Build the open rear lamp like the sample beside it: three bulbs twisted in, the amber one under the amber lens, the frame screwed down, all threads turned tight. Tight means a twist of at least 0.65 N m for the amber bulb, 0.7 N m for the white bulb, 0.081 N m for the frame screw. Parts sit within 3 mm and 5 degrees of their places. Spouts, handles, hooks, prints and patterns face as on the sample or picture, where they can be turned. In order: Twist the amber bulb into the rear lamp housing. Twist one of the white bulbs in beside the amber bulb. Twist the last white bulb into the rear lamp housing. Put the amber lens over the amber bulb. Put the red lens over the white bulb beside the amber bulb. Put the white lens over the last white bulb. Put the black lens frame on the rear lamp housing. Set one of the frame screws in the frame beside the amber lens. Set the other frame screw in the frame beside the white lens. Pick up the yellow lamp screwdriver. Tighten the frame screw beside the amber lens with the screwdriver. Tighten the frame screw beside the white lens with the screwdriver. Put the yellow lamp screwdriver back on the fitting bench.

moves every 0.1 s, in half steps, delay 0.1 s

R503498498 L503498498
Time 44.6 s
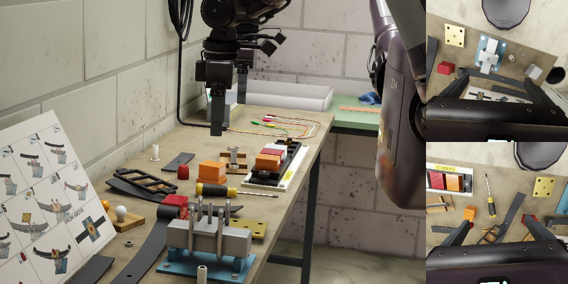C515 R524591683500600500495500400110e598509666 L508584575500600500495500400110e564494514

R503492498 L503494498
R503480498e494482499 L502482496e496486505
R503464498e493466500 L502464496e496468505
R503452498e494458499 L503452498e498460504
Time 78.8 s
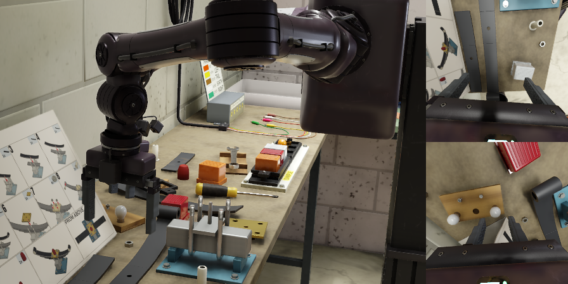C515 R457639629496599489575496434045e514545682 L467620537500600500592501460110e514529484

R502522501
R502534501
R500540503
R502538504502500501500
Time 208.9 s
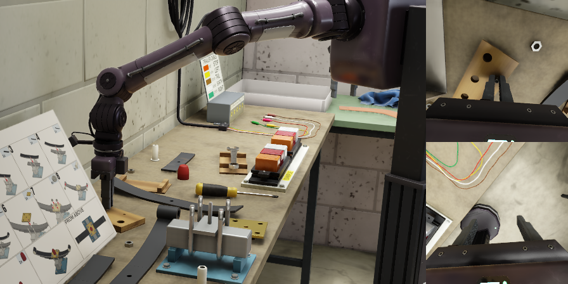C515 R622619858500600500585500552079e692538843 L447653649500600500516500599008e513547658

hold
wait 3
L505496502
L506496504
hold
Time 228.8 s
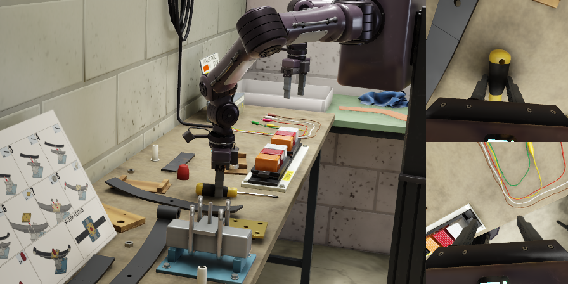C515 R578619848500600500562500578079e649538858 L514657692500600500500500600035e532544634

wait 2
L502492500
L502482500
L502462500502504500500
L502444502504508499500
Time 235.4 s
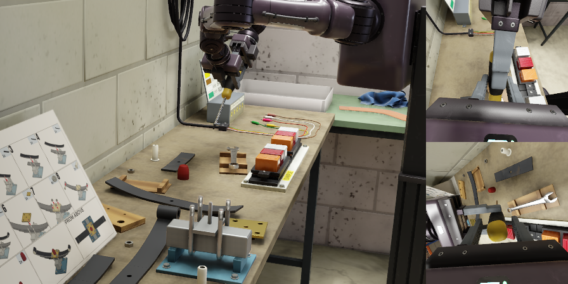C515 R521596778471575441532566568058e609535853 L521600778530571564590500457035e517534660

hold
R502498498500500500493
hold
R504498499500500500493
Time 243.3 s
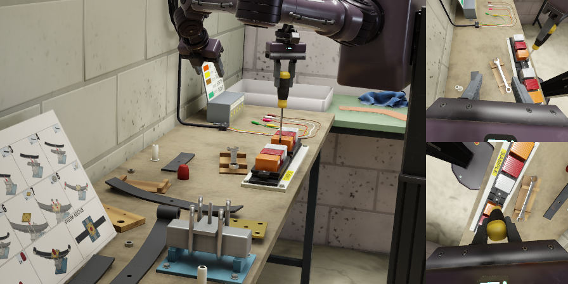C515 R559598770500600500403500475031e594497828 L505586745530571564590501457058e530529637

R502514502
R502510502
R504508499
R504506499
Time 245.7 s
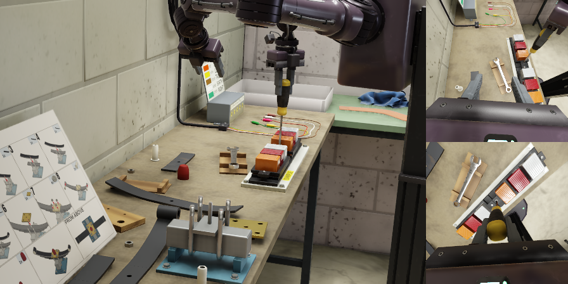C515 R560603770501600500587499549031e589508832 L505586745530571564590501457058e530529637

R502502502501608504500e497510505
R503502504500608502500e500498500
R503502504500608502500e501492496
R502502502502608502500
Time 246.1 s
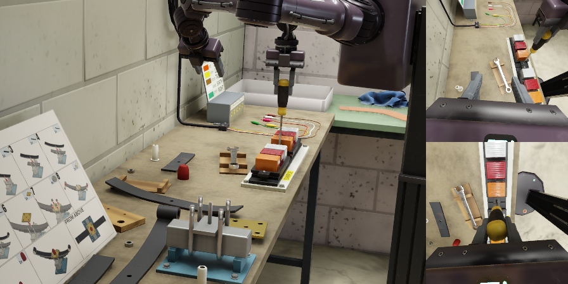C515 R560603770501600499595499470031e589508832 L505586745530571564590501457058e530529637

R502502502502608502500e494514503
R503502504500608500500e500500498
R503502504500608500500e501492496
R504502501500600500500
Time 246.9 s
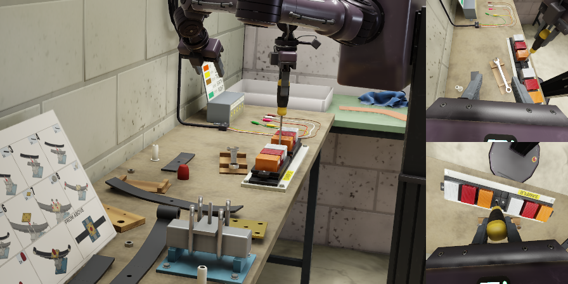C515 R559603770500600500507500400031e589509833 L505586745530571564590501457058e530529637

R504496501
R504494501500492500500
R504494501500456500500e503488495
R504496501500416500500
R504498501500400500500e504482491
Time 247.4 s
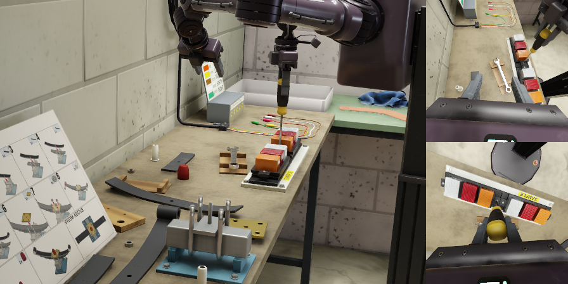C515 R559603770500600500521500402031e589507832 L505586745530571564590500457058e530529637

R504498501500398500500
R502498502500396500500
R502498502500396500500e504482489
R502498500500398500500
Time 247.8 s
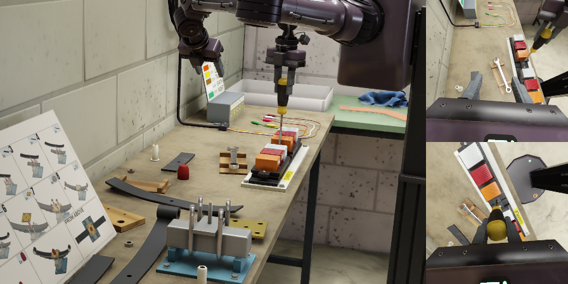C515 R560602770500600500584500446031e590504831 L505586745530571564590501457058e530529637

R504498501500398500500
R504498501500396500500e506482489
R502498502500396500500
R502498502500398500500e504482487
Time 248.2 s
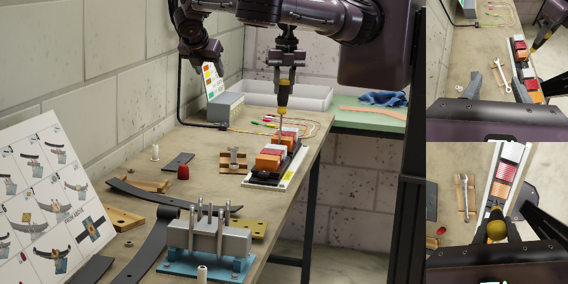C515 R560602770500600500599500511031e592500829 L505586745530571564590500457058e530529637

R502498500500398502500
R502500502500396502500e506482487
R504500501500396500500
R504500501498396500500e507482486
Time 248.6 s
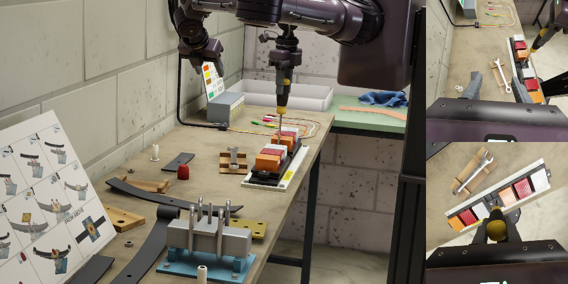C515 R560602770500600501554500584031e593496826 L505586745530571564590501457058e530529637

R504500499500396500500
R502500500500396498500
R502500502500398498500
R502500502498398500500e507482486
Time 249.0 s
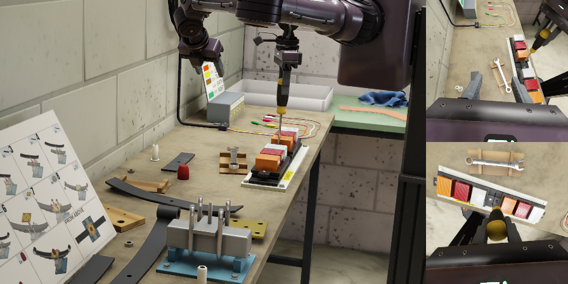C515 R560602770500600501477499597031e594491822 L505586745530571564590501457058e530529637

R504500501498396500500
R504500499500396500500
R504500499500396500500e506484480
R504500501500396498500
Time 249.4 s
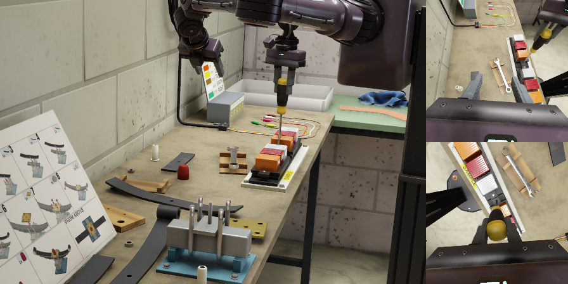C515 R560602770499600501415499552031e596487819 L505586745530571564590501457058e530529637

R502500502500404498500
R501502504500442498500
R501502504498480500500
R502504502
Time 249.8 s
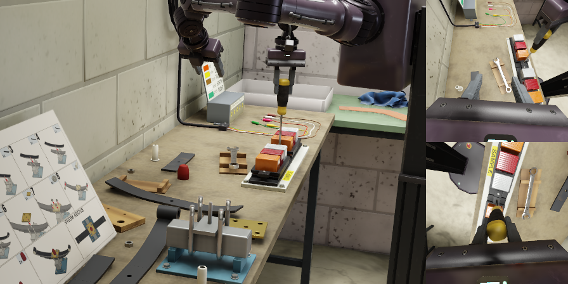C515 R559603770500600501400500490031e597485816 L505586745530571564590500457058e530529637

R504506497500508500500
R505506497500546502500e490510502
R504506499498584502500
R502506500498602500500
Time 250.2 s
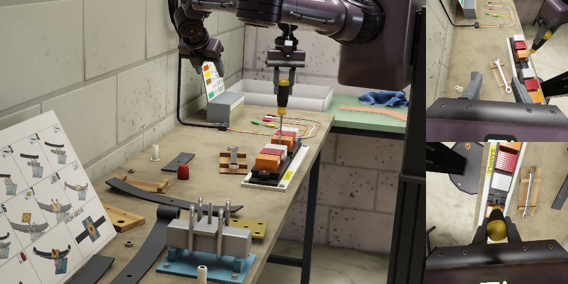C515 R560603770500600501400500503031e596485815 L505586745530571564590501457058e530529637

R502506500496606501500e488524523
R504506501496606503500
R504506499498606502500
R502506500498606502500e489524518
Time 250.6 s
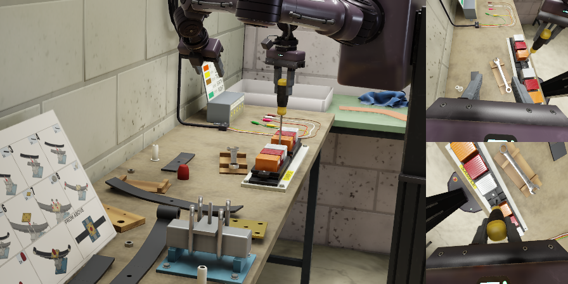C515 R560603770501600501431500572031e595489820 L505586745530571564590501457058e530529637

R502506500498606502500
R500506500499606504500
R500506500499606504500
R500506502498608502500e493524516
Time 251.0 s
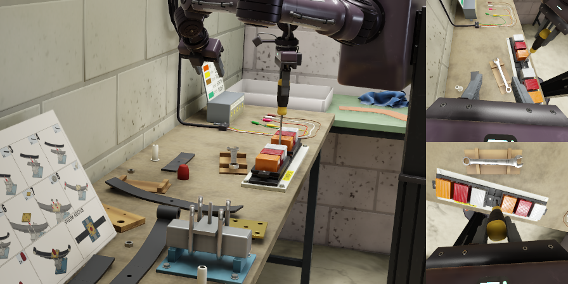C515 R560603770501600501503499600031e593493824 L505586745530571564590501457058e530529637

R500506502498608502500
R500506502501606504500
R500506500501606504500e490522510
R500506502500608502500
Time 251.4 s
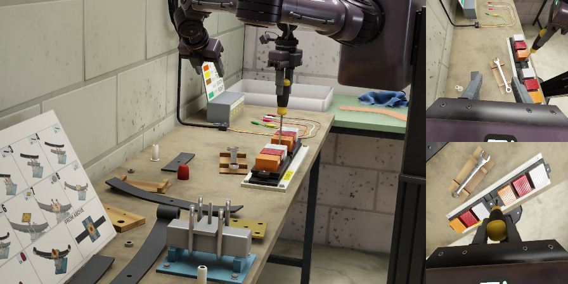C515 R560603770501600500574499568031e592498827 L505586745530571564590501457058e530529637

R500506502500608502500
R503506504500606502500e494520509
R503506504500606502500
R503506504502606502500
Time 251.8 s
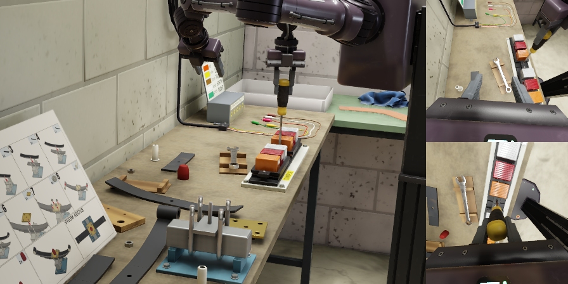C515 R560603770501600500600499494031e591502829 L505586745530571564590501457058e530529637

R502506502502606502500e489522504
R503506504500608502500
R505506503500608502500e493520507
R505506503500606500500
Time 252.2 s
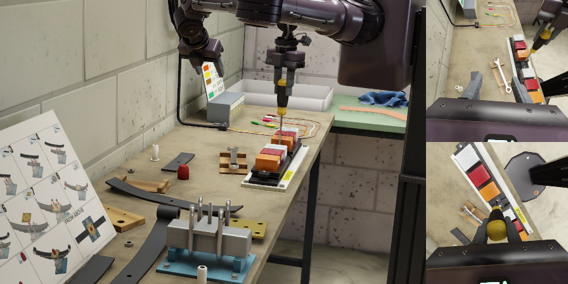C515 R559603770500600500565500424031e590506831 L505586745530571564590501457058e530529637

R504506501500598500500
R504504501500562500500
hold
R504504501500506498500
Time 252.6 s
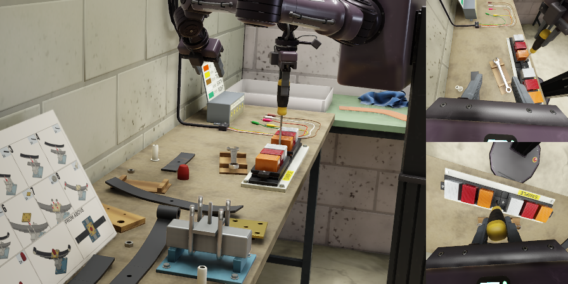C515 R559603770499600500506500400031e589509833 L505586745530571564590501457058e530529637

hold
hold
R505500503
R505494503498494500500
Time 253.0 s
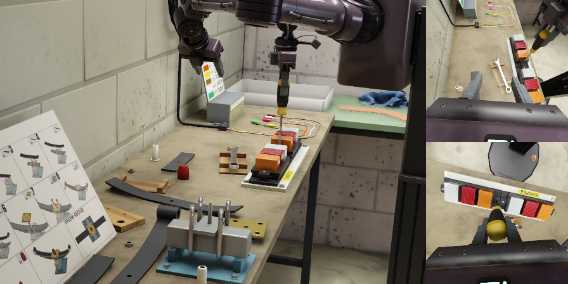C515 R559603770500600501504501400031e588509833 L505586745530571564590501457058e530529637

R504494501500456500500e506486497
R504496501500418500500
R504498499500400500500e505482493
R502498500500396500500
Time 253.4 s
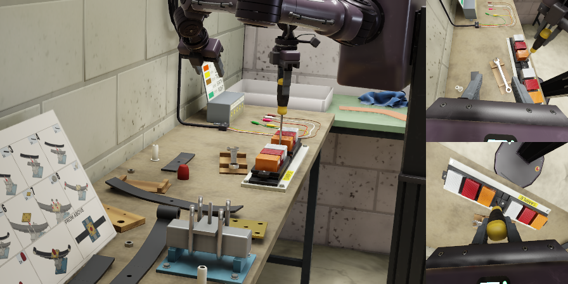C515 R560603770500600500536500407031e590507832 L505586745530571564590500457058e530529637

R502498502500398500500
R502498502500398500500e504482491
R504498501500396500500
R504498501500396500500
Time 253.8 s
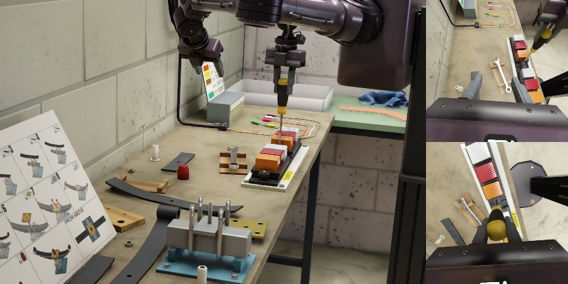C515 R560602770500600500591500459031e591503830 L505586745530571564590501457058e530529637

R502498502500396500500e504482489
R502498502500396500500
R502498502500398500500e504482489
R502500502500398500500
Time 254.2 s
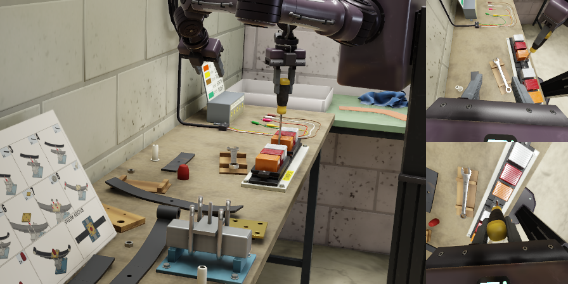C515 R560602770500600500593499537031e592499828 L505586745530571564590501457058e530529637

R504500499498396500500e506482487
R504498501498396500500
R502498502500398500500
R502498500500396500500e505482485
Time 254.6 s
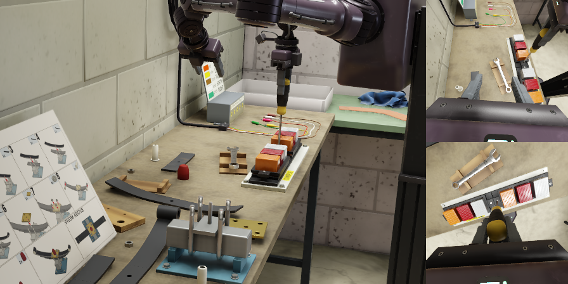C515 R560602770500600500539500592031e593495826 L505586745530571564590501457058e530529637

R502498500500396500500
R504498501500396500500
R504498501498398500500e507480484
R504500501498398500500
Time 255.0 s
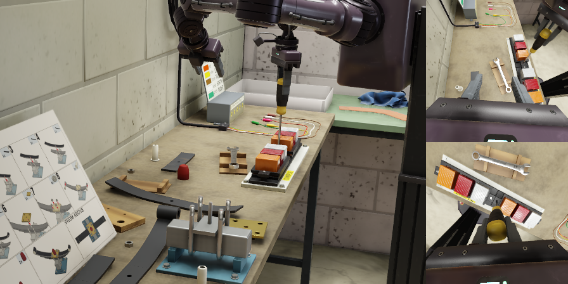C515 R559602770500600501462499592031e594492822 L505586745530571564590500457058e530530637

R502498502500396500500
R502498502500396500500
R502498502500398500500e506482478
R504500501500404500500
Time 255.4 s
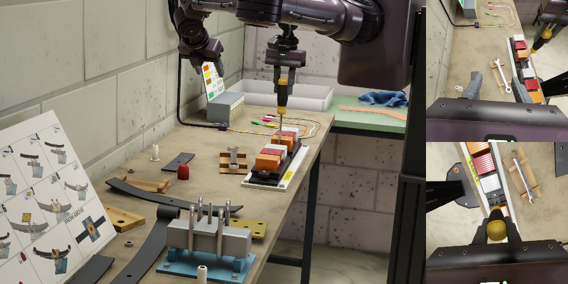C515 R559602770500600500407500538031e596487819 L505586745530571564590501457058e530529637

R503500504500440500500
R504502507500480500500
R505504505
R506506499500508500500
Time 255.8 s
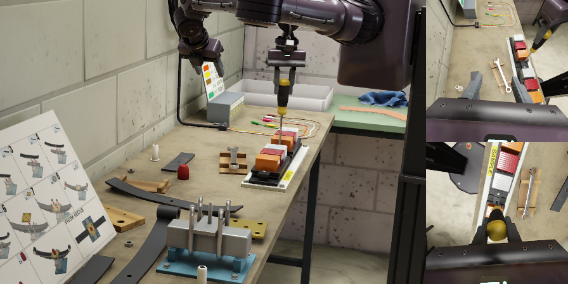C515 R560603770500600500400500492031e597485817 L505586745530571564590501457058e530529637

R506504499500544500500
R504504499500582500500e488518513
R504504499498602498500
R502504502498606500500e489522518
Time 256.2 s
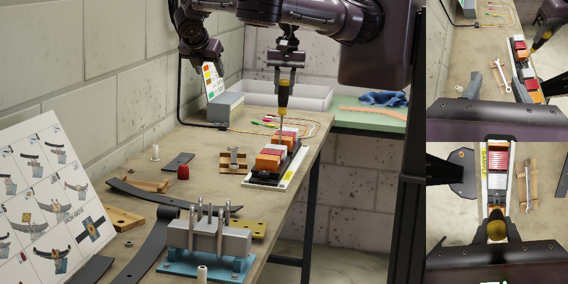C515 R560603770500600501403499524031e596487818 L505586745530571564590501457058e530529637

R504506501498606500500
R504504499500606502500
R504502499500604502500e491522514
R502502502500604500500
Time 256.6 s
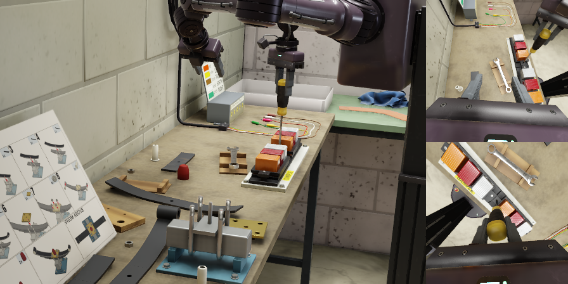C515 R560603770500600500449500586031e594491822 L505586745530571564590501457058e530529637

R502502502500604502500
R502502502500606502500e491520514
R502502502500606502500
R502502502500606502500
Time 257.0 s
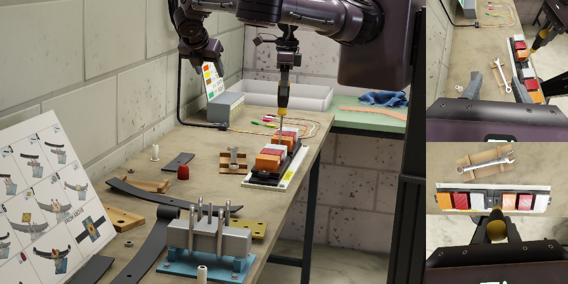C515 R560603770501600500525500597031e593495826 L505586745530571564590501457058e530529637

R502502502502604502500e492520510
R500502502502604502500
R503502504502606502500e491518508
R503502504502606502500
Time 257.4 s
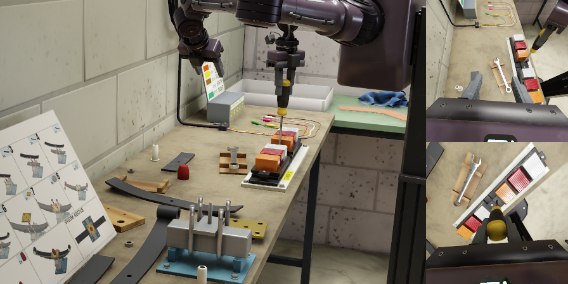C515 R560603770500600500587500550031e592500828 L505586745530571564590500457058e530530637

R503502504502604500500e491518506
R503502504502604500500
R503502504502606500500
R505502503502606500500e491516504
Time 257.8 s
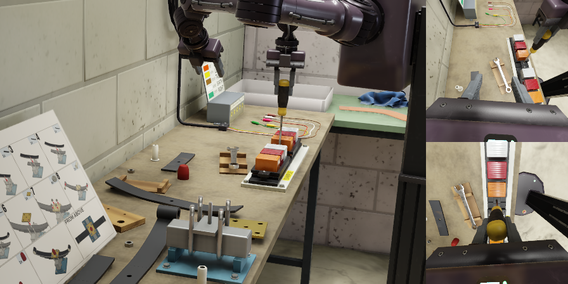C515 R560603770500600499596500473031e591504831 L505586745530571564590500457058e530529637

R505502503502606500500
R505502503502604500500
R505502503502604498500e492516502
R505502503502598498500
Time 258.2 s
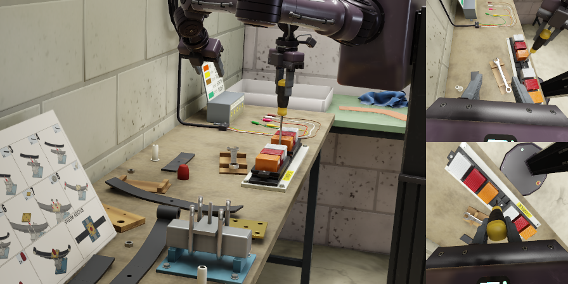C515 R560603770499600499548500413031e590508833 L505586745530571564590501457058e530529637

R507502503502562498500
hold
hold
hold
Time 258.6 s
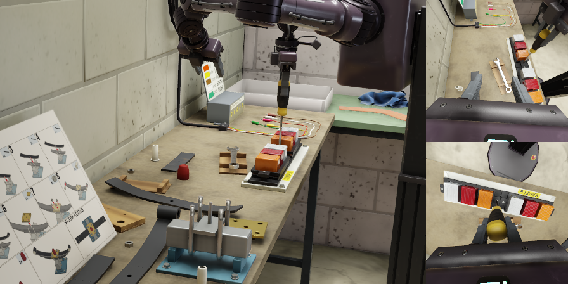C515 R560603770499600500504500400031e589509833 L505586745530571564590500457058e530529637

R507498503
R507494503502494498500
R504494501502458498500
R504496501502418498500e500484490
R504498501500400500500
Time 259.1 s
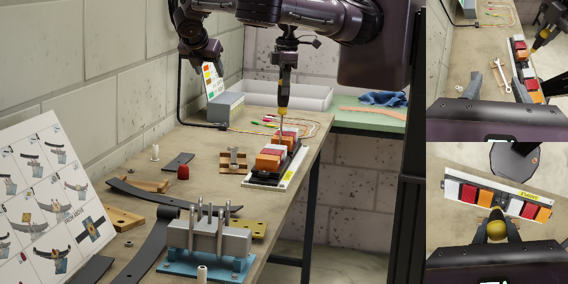C515 R560603770500600500517500402031e590509833 L505586745530571564590500457058e530529637

R504498501500396500500e502482489
R502498502502396500500
R502498502502396500500
R504500501502396500500e502482487
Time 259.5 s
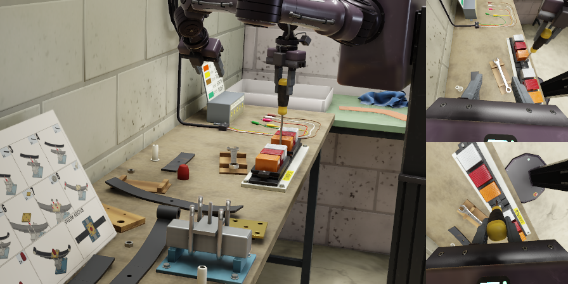C515 R560603770500600500582500442031e590505831 L505586745530571564590501457058e530529637

R502500502500396500500
R502500502500398500500e504482491
R502500502500398500500
R502500502500396500500e504482491
